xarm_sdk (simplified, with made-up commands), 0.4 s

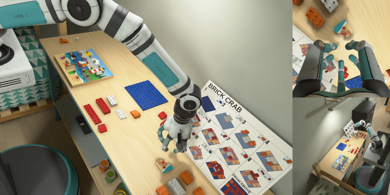R 545 -455 86, 0 0 -100, 6 100 0, 46, tips 0 -31 147, 29 -10 146, 18 25 146, -18 25 146, -29 -10 146. Base. Camera 68 -768 792, 51 55 -67, 81 -56 16
arm.set_servo_cartesian([545.4, -454.7, 86.4, -179.9, -0.2, 176.3])
arm.set_gripper_position(246)
arm.move_thumb(0.0, -30.9, 146.6)
arm.move_index(29.4, -9.6, 146.1)
arm.move_middle(18.2, 25.4, 146.4)
arm.move_ring(-17.9, 24.8, 146.4)
arm.move_little(-29.0, -9.6, 146.3)
base.move(0.0, 0.0, 0.0)

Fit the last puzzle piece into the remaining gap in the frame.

arm.set_servo_cartesian([515.2, -482.1, 64.7, -180.0, 0.2, 175.8])
arm.set_gripper_position(164)
arm.move_thumb(0.0, -22.2, 146.6)
arm.move_index(22.8, -7.9, 146.2)
arm.move_middle(13.9, 18.8, 146.5)
arm.move_ring(-13.0, 18.2, 146.6)
arm.move_little(-22.5, -6.9, 146.4)
base.move(0.0, 0.1, 0.0)
